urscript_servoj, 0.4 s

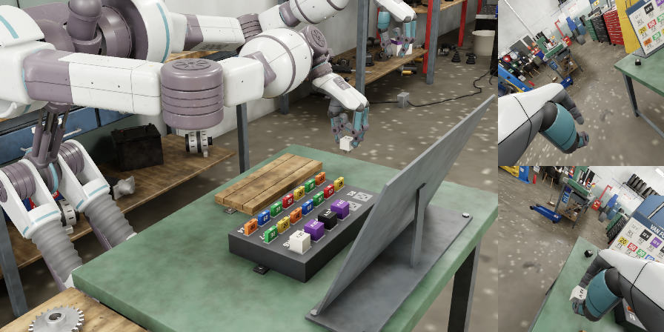R joints 118 -10 -91 88 51 -98 102, 642 354 78, 0 0 -100, 99 -12 0, 10, tips 21 35 153, 24 78 155, 9 54 85. L joints 27 75 34 94 80 -83 -7, 604 723 218, 1 0 -100, -100 4 -1, 8, tips 21 -38 153, 24 -78 155, 9 -55 92. Torso joints 384. Base. Camera 1239 -842 620, -55 72 -42, 81 59 -5
servoj([2.0569, -0.1663, -1.5935, 1.5336, 0.8892, -1.7050, 1.7841]) # right
rq_move(233) # right
set_thumb([0.021, 0.035, 0.153]) # right
set_index([0.024, 0.078, 0.155]) # right
set_middle([0.009, 0.054, 0.085]) # right
servoj([0.4707, 1.3105, 0.5906, 1.6354, 1.3944, -1.4412, -0.1190]) # left
rq_move(238) # left
set_thumb([0.021, -0.038, 0.153]) # left
set_index([0.024, -0.078, 0.155]) # left
set_middle([0.009, -0.055, 0.092]) # left
set_torso([0.384])
set_base([0.000, 0.000, 0.0000])

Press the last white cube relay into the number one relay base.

servoj([2.1082, -0.0446, -1.5615, 1.6291, 0.9291, -1.5282, 1.5086]) # right
rq_move(255) # right
set_thumb([0.023, 0.051, 0.149]) # right
set_index([0.026, 0.063, 0.149]) # right
set_middle([0.009, 0.054, 0.079]) # right
servoj([0.4695, 1.3100, 0.5883, 1.6367, 1.3927, -1.4396, -0.1180]) # left
rq_move(239) # left
set_thumb([0.021, -0.038, 0.152]) # left
set_index([0.023, -0.078, 0.155]) # left
set_middle([0.009, -0.054, 0.092]) # left
set_torso([0.385])
set_base([0.000, 0.000, 0.0001])
